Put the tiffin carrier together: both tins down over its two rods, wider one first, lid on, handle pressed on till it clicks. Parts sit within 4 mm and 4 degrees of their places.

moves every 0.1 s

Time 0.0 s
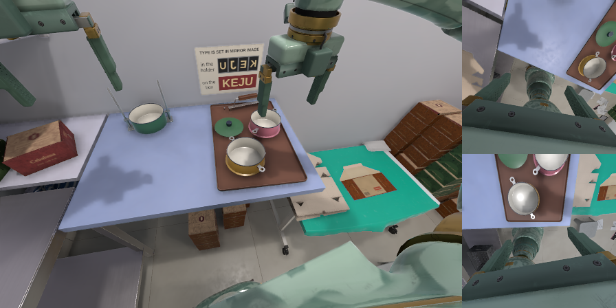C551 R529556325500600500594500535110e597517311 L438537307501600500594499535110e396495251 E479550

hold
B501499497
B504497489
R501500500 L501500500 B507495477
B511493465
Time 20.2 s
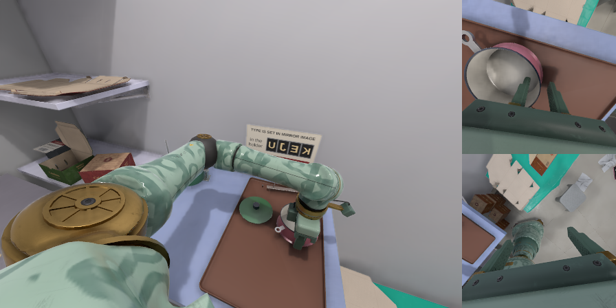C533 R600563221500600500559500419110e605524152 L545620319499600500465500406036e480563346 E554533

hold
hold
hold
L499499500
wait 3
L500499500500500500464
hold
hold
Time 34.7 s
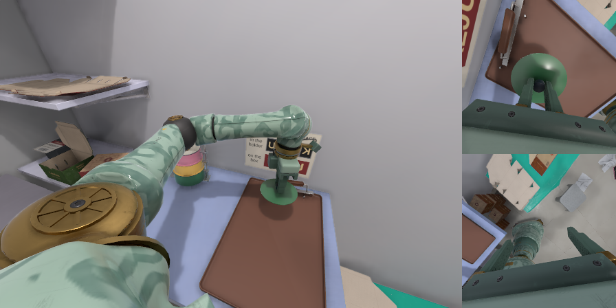C533 R600563221500600500559500419110e605524152 L534597350500600501500501400022e463551350 E554533

L459478523500481500500
L459477523499481500500
L459478523499481501500
L459478523500481501500
L459477523500480500500
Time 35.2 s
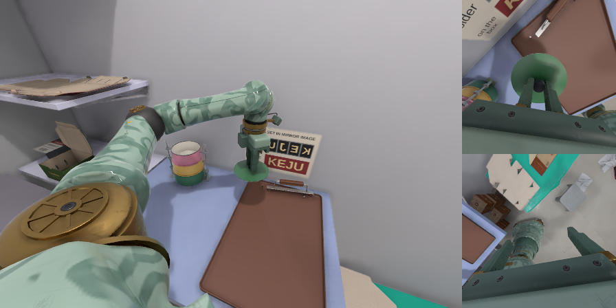C533 R600563221500600500559500419110e605524152 L512586362500600500535500406022e443545348 E554533

L459477523500480500500
L459478523500481501500
L458479524500481501500
L457480525500481500500
L454484526501481500500
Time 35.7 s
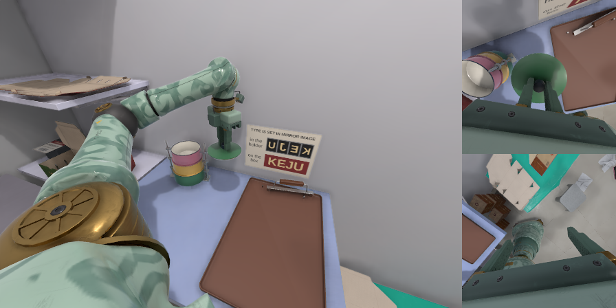C533 R600563221500600500559500419110e605524152 L492576373500600499563499423022e429542343 E554533

L452488527501482501500
L452493528500484501500
L452496529501485500500
L451499529501485500500
L452502527501486500500
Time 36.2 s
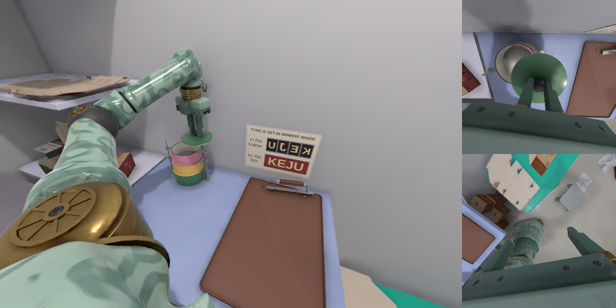C533 R600563221500600500559500419110e605524152 L464572389501600500586499449022e420542338 E554533

L463512520501489501500
L477522513501493501500
L489525506
L497520502
L500511500
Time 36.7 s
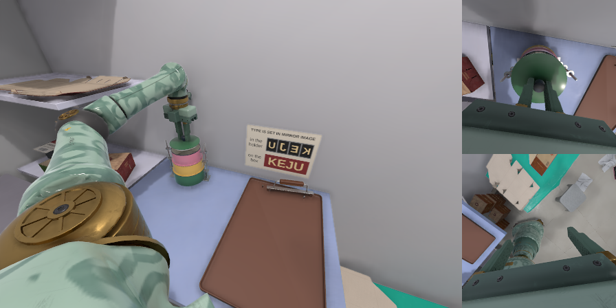C534 R600563221500600500559500419110e605524151 L452582396500600501591500459022e416543336 E554533

hold
hold
L500499499
L500500499
L499503500499499500500
L499505500
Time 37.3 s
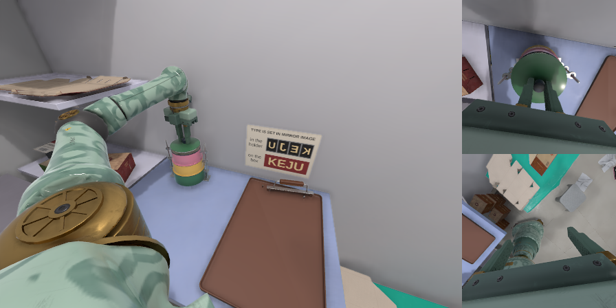C533 R600563221500600500559500419110e605524152 L452584396500600500591500459022e416543336 E554533

L500506500499500499500
L499506500
L499506500
L500506499
L500503499
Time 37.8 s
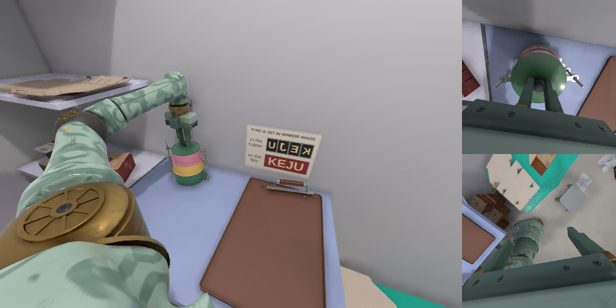C533 R600563221500600500559500419110e605524152 L452587396501600500591499459022e415544336 E554533

hold
hold
L500501500500500500532
hold
L500500500
hold
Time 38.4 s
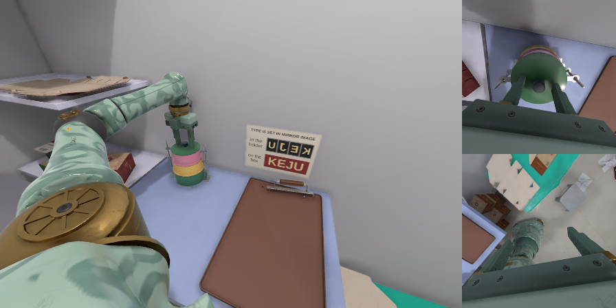C533 R600563221500600500559500419110e605524152 L452588396501600500591499459054e415544335 E554533

L500497499
L500490499
L501482498500501500500
L510475491500505500500
L521472483500510500500
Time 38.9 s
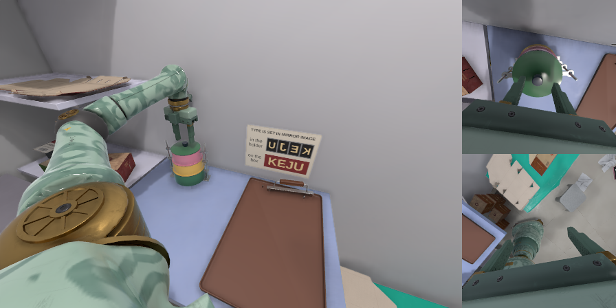C533 R600563221500600500559500419110e605524152 L453582395501600500591499458054e416543336 E554533

L531481476500514501500
L538494473500517501500
L542501473500519500500
L543504475500520500500
L543507477501519500500
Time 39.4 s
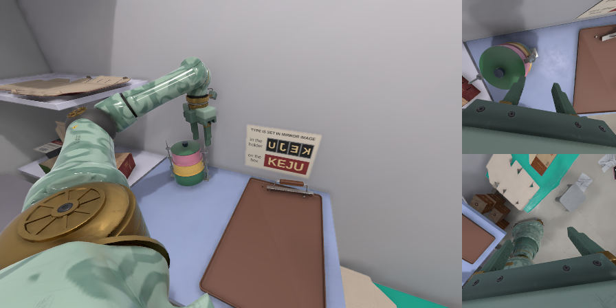C533 R600563221500600500559500419110e605524152 L474577381500600501572501430054e420543339 E554533

L544510479502519500500
L545512482503519500500
Re499500500 L546513484503519500500e524500512
L546514487503519499500e527499512
L546513489504519499500
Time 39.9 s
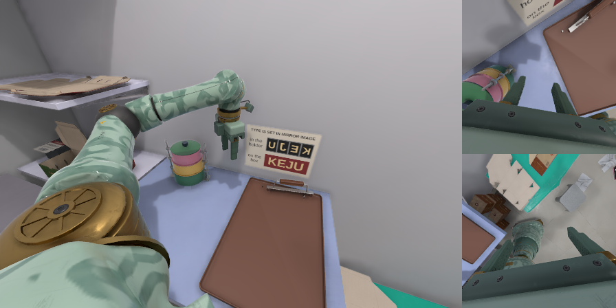C533 R600563221500600500559500419110e605524152 L498583372500600506543505410054e433543345 E554533

L547514491504518500500
L549514492504518501500
L549514495504519501500
L550514497504519501500
L550514500504518501500
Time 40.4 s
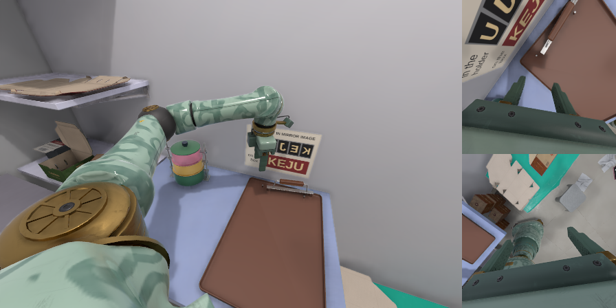C533 R600563221500600500559500419110e605524152 L525591369502599513509513401054e454546350 E554533

L550516501504518501500
L546519503504517501500
L540522504504514501500
L526522503503509501500
L512519502502504500500
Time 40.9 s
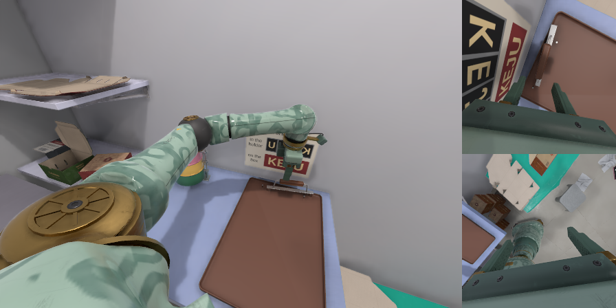C533 R600563221500600500559500419110e605524152 L547601371502598518482518403054e475552349 E554533

L503511502
hold
hold
L499499500500500500500
L501500500
L506505499
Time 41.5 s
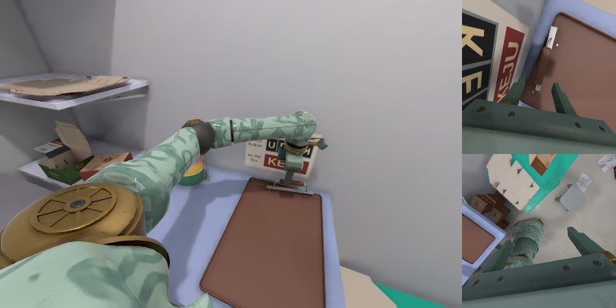C533 R600563221500600500559500419110e605524152 L548604371503598519481519404054e476554349 E554533

L512512497
L514521496
L512526497
L506525498
L501519499
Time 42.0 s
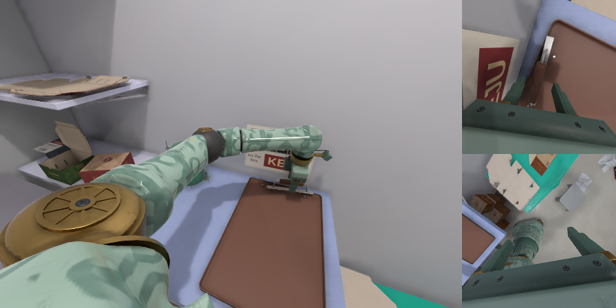C533 R600563221500600500559500419110e605524152 L554615370503598519481519404054e482559347 E554533

L500510500501501499500
hold
hold
hold
L499499500500500500460
L499499500500500500460
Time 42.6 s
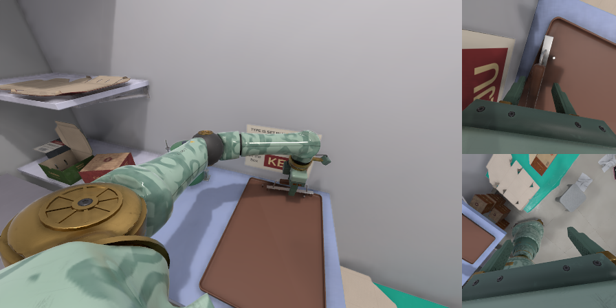C533 R600563221500600500559500419110e605524152 L554618370504598520480520404054e482561346 E554533

L500499499500500500460
L500500499500500500475
hold
hold
L499495500
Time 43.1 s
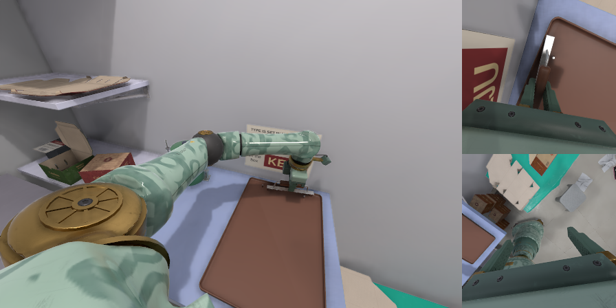C533 R600563221500600500559500419110e605524152 L554618370504598520480520404017e482561346 E554533

L499486500
L500473500
L500462500
L500461500
L500470499
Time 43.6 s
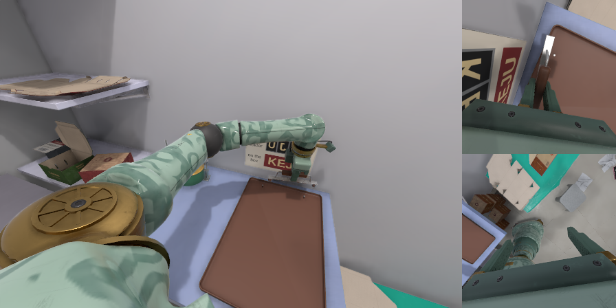C533 R600563221500600500559500419110e605524152 L554605370504598520480520404017e482554348 E554533

L500481500
hold
L499498500
hold
hold
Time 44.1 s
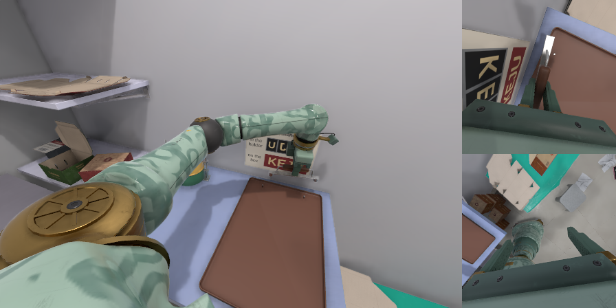C533 R600563221500600500559500419110e605524151 L554599370504598519480520404017e482552348 E554533

L491495499499499500500
L480491498498499500500
L466486497497500500500
L456481498497500501500
L450478499496499501500
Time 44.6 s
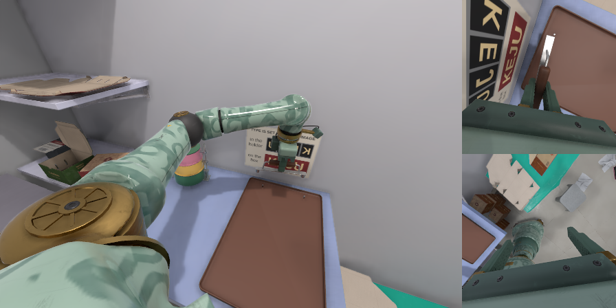C533 R600563221500600500559500419110e605524151 L539593369503599516481516403017e469549350 E554533

L448478500495499501500
L447477502495499501500
L446477504496499501500
L447476506496499502500
L448476508495500502500
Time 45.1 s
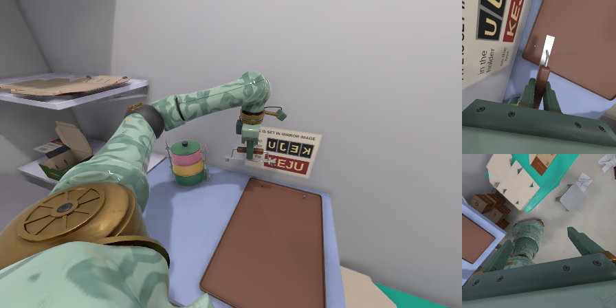C533 R600563221500600500559500419110e605524152 L511581371502600508482508402017e445544349 E554533

L448476510495500501500
L448477512496499501500
L448478515496499501500
L449480517496499501500
L449484520
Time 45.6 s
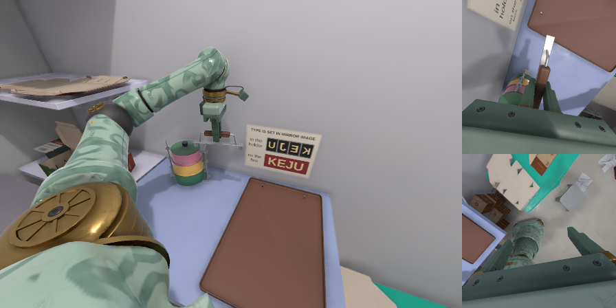C533 R600563221500600500559500419110e605524152 L483570378501600501484501401017e428542343 E554533

L449489523499500501500
L449494526499500501500
L450497528
L453501529
L459506527
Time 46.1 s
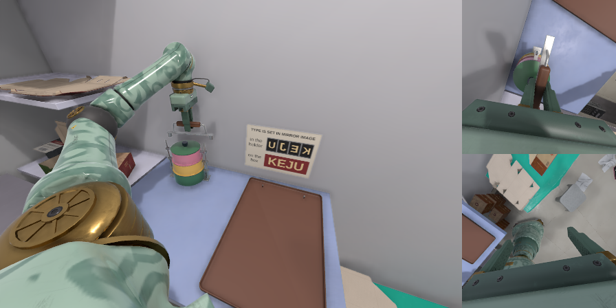C533 R600563221500600500559500419110e605524151 L460568391501600499484499401017e420542339 E554533

L472511518
L486514509501499501500
L495510503
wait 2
L500499500
hold
